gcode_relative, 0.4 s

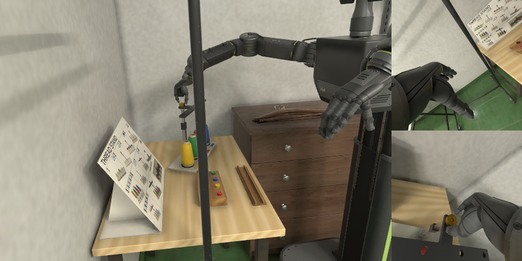R 628 -371 278, 0 0 -100, 67 -75 0, 20, tips 13 17 105, 12 62 105, 6 36 62, -9 34 55, -18 33 49. L 370 422 397, 0 0 -100, -100 0 0, 81, tips 13 10 103, 18 -89 104, 3 -89 105, -11 -90 102, -24 -88 86. Base. Camera 725 894 605, -11 -93 -35, -99 14 -6

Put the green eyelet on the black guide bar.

T1 G91 G1 X-26.8 Y17.4 Z35.8 A0.0 B-0.1 C8.0 S20.3
T1 M100 (ring) 0.0 -1.0 1.3
T1 M100 (little) -0.3 -1.0 0.9
